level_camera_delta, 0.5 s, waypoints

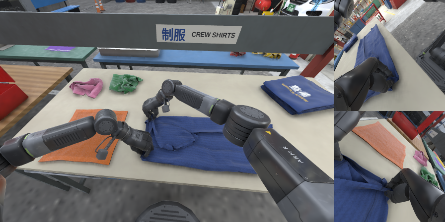R -84 536 441, 0 100 0, -100 0 9, 0, tips 15 37 124, 21 50 126, 2 50 127, -13 47 121, -27 49 110. L -99 536 242, 0 100 0, -100 0 9, 0, tips 14 -36 124, 21 -51 125, 2 -51 125, -13 -47 121, -28 -49 109. Base. Head 5 44. Camera 1354, 0 74 68, 100 0 0

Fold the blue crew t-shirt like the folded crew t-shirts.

R520444499500500500501t506544474i497474486m503485491r500500500l500501500 L518444498499500500499t508455474i498524488m503514492r500500500l500500500 B500500500
